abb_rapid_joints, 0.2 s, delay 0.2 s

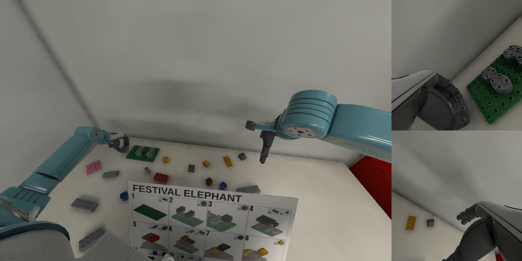R joints 100 26 -87 109 -123 89 -97, 514 -57 259, 0 0 -100, 100 0 0, 96, tips 15 -12 123, 21 106 124, 4 106 125. L joints 3 51 18 81 52 -57 -5, 440 599 36, 0 0 -100, -97 -25 0, 25, tips 15 -27 124, 23 -68 125, 6 -67 125. Torso joints 302. Base. Camera 148 34 586, 70 30 -65, 40 -92 0
T_ROB_R: MoveAbsJ [100.3,25.7,-86.9,109.1,-122.9,88.8,-97.1], vmax, fine, tool0;
T_ROB_R: g_MoveTo 96.0;
T_ROB_R: Set_thumb [15.0,-12.0,123.1];
T_ROB_R: Set_index [21.2,105.6,124.2];
T_ROB_R: Set_middle [4.0,106.3,125.3];
T_ROB_L: MoveAbsJ [2.6,50.5,18.2,81.0,52.4,-56.5,-5.0], vmax, fine, tool0;
T_ROB_L: g_MoveTo 25.3;
T_ROB_L: Set_thumb [15.1,-27.3,123.8];
T_ROB_L: Set_index [22.8,-67.7,124.9];
T_ROB_L: Set_middle [5.7,-67.5,124.8];
Set_torso [301.9];
Set_base [0.0,0.0,0.0];

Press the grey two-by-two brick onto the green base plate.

T_ROB_L: MoveAbsJ [4.3,48.8,14.9,86.6,47.1,-58.9,1.6], vmax, fine, tool0;
T_ROB_L: g_MoveTo 10.9;
T_ROB_L: Set_thumb [18.1,-58.3,111.8];
T_ROB_L: Set_index [21.8,-49.8,119.9];
T_ROB_L: Set_middle [5.3,-50.7,117.9];
Set_base [-0.2,0.0,0.0];
